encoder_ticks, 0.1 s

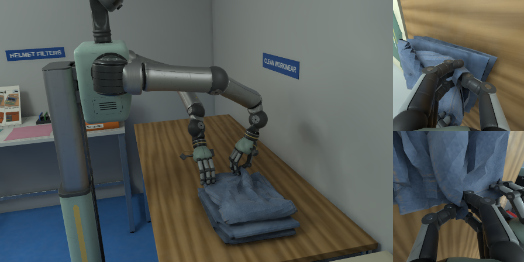R joints 85 -3 -127 46 -74 39 -47, 541 -70 913, -38 1 -92, -92 -9 38, 0, tips 0 -2 142, 23 1 143, 0 15 148, -23 0 142. L joints 71 26 -112 105 -28 -14 68, 406 -77 886, 3 -59 -81, -5 81 -59, 0, tips 0 4 142, 23 1 142, 0 -14 147, -23 -6 145. Torso joints 859. Base. Camera 100 -1385 1558, 19 93 -32, 97 -22 -5
3019,2017,599,2569,1211,2496,1519,0,0,-2,142,23,1,143,0,15,148,-23,0,142,2854,2345,778,3244,1726,1892,2817,0,0,4,142,23,1,142,0,-14,147,-23,-6,145,859,0,0,2048

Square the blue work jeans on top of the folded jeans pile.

3017,2020,601,2573,1214,2491,1520,0,0,11,134,23,-1,142,0,-1,141,-23,-1,142,2859,2353,773,3247,1722,1914,2793,0,0,-10,134,23,1,142,0,3,141,-23,2,142,859,0,0,2048
